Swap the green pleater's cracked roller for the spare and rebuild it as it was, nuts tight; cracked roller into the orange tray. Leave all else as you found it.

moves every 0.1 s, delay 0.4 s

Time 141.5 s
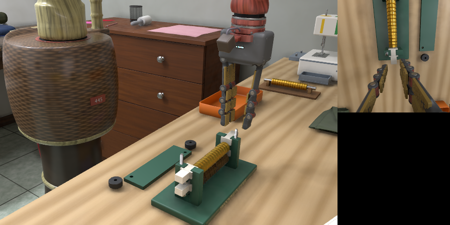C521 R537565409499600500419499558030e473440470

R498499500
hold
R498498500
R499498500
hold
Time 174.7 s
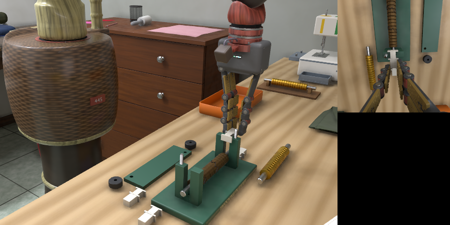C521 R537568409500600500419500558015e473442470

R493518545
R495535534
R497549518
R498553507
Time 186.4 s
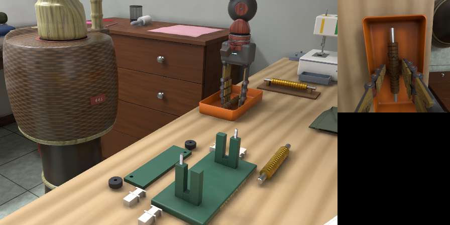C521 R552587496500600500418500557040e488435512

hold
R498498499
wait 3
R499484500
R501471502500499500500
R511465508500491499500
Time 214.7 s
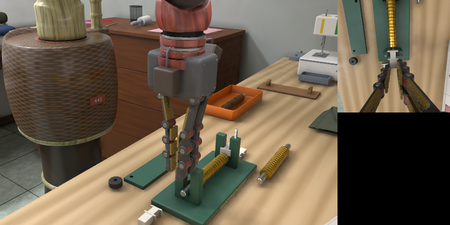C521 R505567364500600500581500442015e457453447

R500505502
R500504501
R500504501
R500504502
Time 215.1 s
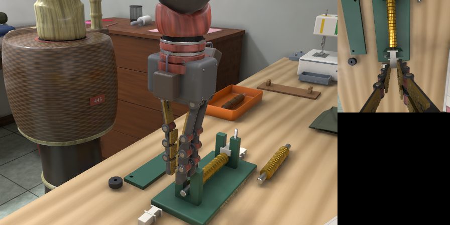C521 R505569364500600500581500442015e457454447

R500503502
R500503502
R500503501
R500503501
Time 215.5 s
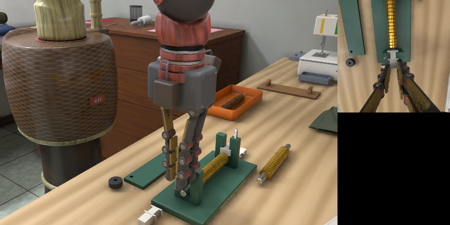C521 R505572364500600500581501442015e457456446

R500504502
R500504502
R500504502
R500504502
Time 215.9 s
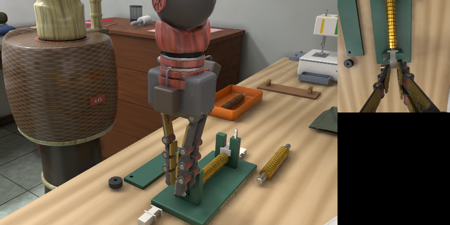C521 R505574364500600500581501442015e458457446

R500504502
R500503502500500499515
R500501502
hold
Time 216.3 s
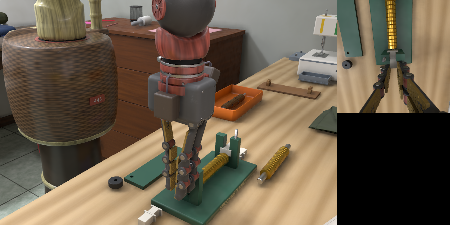C521 R505576364500600500581500442015e458458445

hold
R499498501
hold
hold
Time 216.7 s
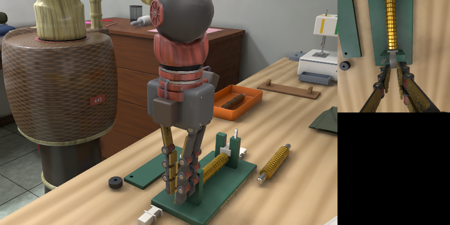C521 R505578364500600500581500442016e458459445

hold
hold
hold
R500484501
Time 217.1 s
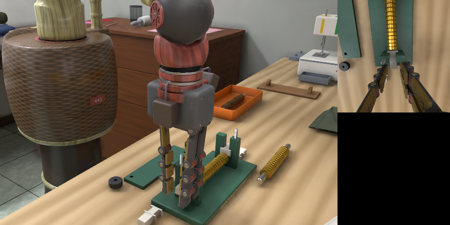C521 R505579364500600500581500442030e458459445

R500468501
R500452501
R503449505500500501510
R519463516
R536484530
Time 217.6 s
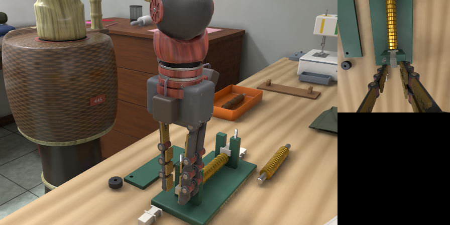C521 R505575364500600500581500442030e458458445

R546497537
R547498537
R545498536
R543498536
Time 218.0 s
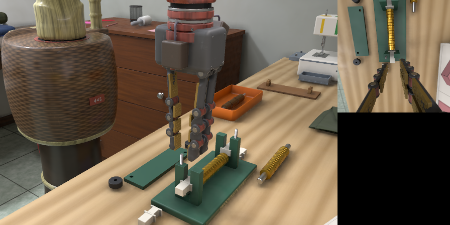C521 R510558368500600500581500442030e457448450

R544500536
R544504535
R543511534
R540519533
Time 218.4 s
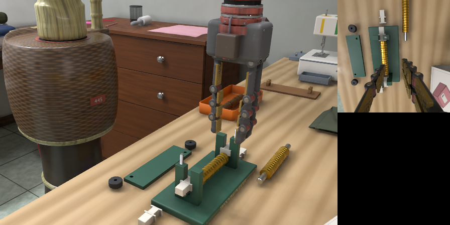C521 R530558383499600500581501442040e467447458

R534529527
R525537521
R514536513
R505528506
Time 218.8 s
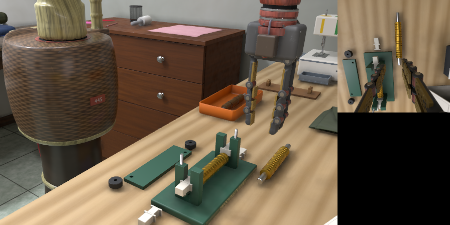C521 R549562398499600500581501442040e477450465

R499514501
hold
hold
R499498500
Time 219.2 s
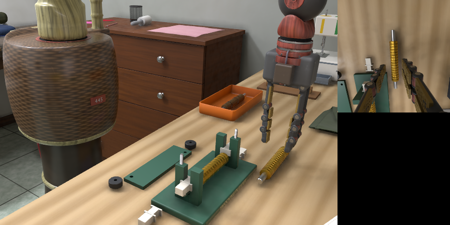C521 R559577406499600500581501442040e486461467

R499501500
R499509499
R499518499
R499520500
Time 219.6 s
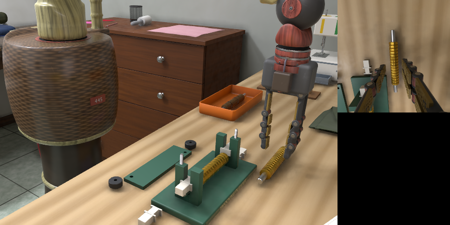C521 R559579406500600500581500442040e486462467

R499515501
R499506500499500499500
R498501500
hold
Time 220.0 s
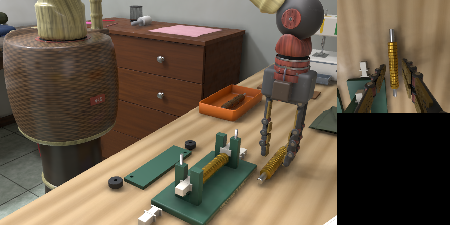C521 R559585406499600500581501442040e487466466

R498498501500500500474
hold
hold
hold
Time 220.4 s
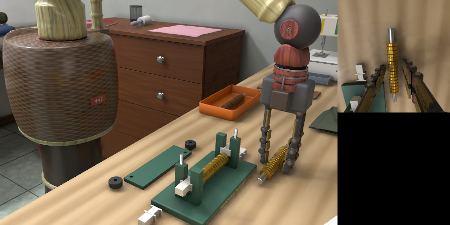C521 R560588406500600500581500442040e488468466

hold
R498498500
hold
hold
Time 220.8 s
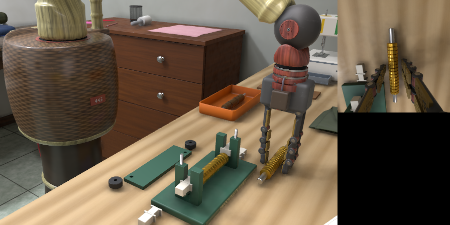C521 R560588406500600500581500442036e488468466

hold
hold
hold
hold
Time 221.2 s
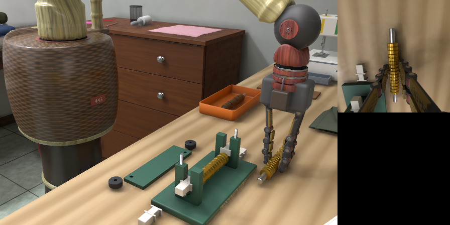C521 R560588406500600500581500442023e488468466

hold
R498486500
R498471500
R496453498
R491444496
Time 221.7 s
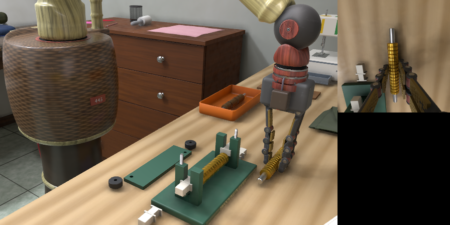C521 R559588406500600500581500442023e488468466

R482446491
R473454487
R462468482
R455479477
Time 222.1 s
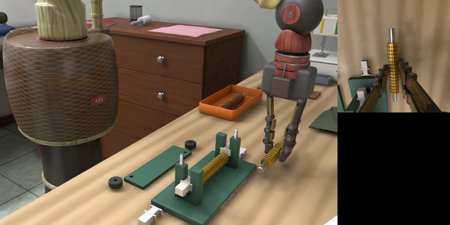C521 R559579406500600500581500442023e486461467

R451489476
R451495476
R452500477
R456503479
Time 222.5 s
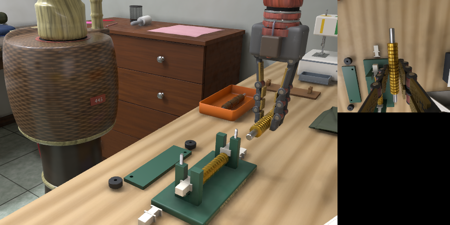C521 R548561400500600499582499442023e477448467

R472511488
R489517496
R500512501
R502502502
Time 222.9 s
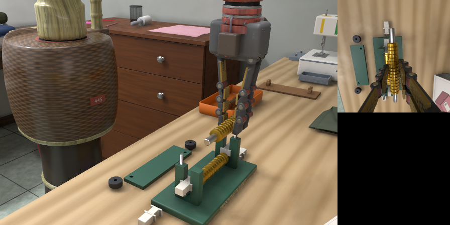C521 R528559390500600500581500442023e467442462

R500496502
hold
hold
hold
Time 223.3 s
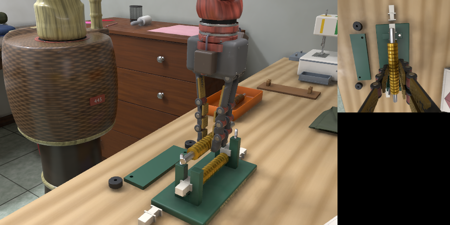C521 R521566386500600500581500442023e464444459

R500505501
R500513502
R500518502
R500515501
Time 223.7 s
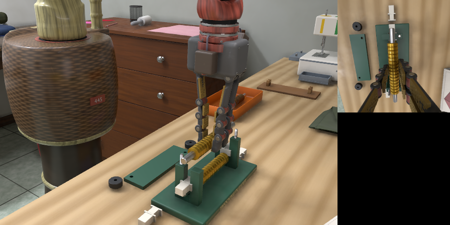C521 R521566386500600500581500442023e464444459

R499511501
R499508501500500500517
R500503501
hold
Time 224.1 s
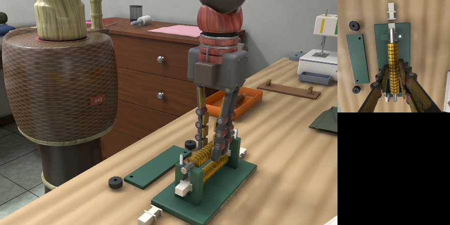C521 R521571386500600500582500442023e465447458

hold
hold
hold
hold
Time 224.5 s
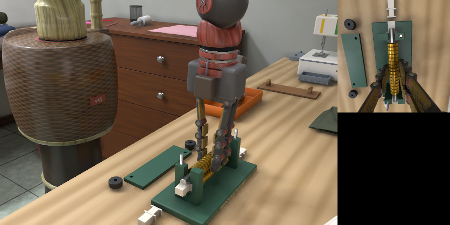C521 R521576386500600500582500442024e466450457

hold
hold
hold
R498498501
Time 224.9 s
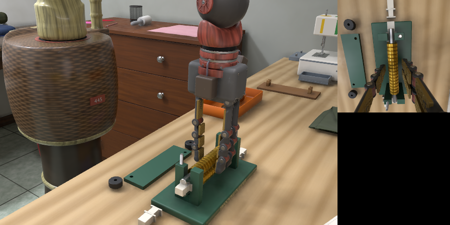C521 R521576386500600500582500442040e466450457

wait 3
R499498501500500499474
hold
R499498501500500500500
hold
hold
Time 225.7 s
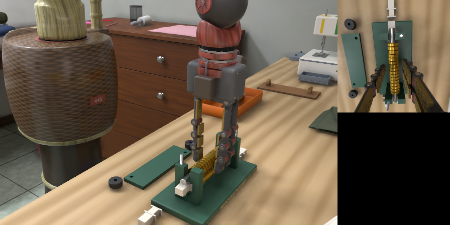C521 R521576386500600500582500442040e466450457

hold
hold
hold
hold
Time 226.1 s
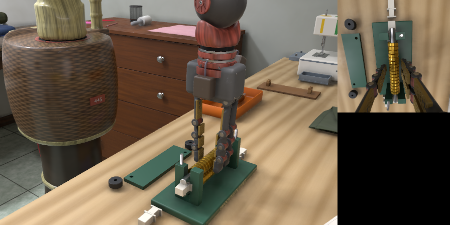C521 R521576386500600500582500442032e466450457

hold
R500497502
R500496502
R500495502
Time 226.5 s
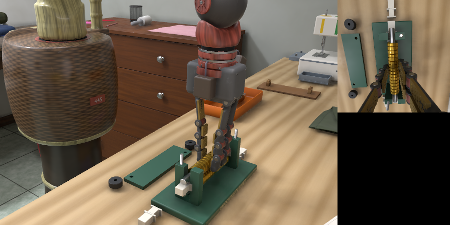C521 R521576386500600500582500442023e466450457

hold
R500496501
R500498501
R499498501500500500517
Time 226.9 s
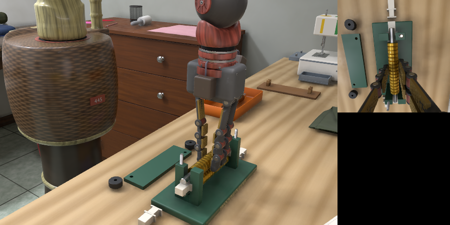C521 R521576387500600500582500442023e466450457

R499498501
hold
hold
hold
hold
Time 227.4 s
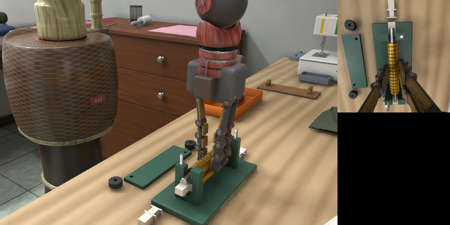C521 R521576387500600500582500442023e466450457

hold
hold
hold
hold
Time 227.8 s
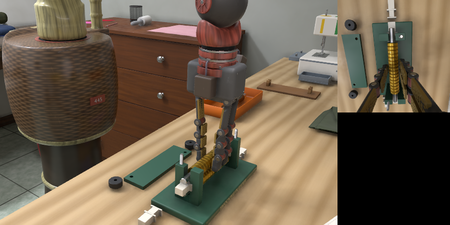C521 R521576387500600500582500442031e466450457

R499487501
R498475500500500500490
R491468492
R482473485
R472483475500500500500
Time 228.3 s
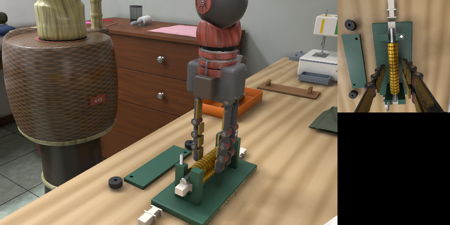C521 R521576387500600500582500442040e466450457

R466492468
R463499465
R463501466
R464508468
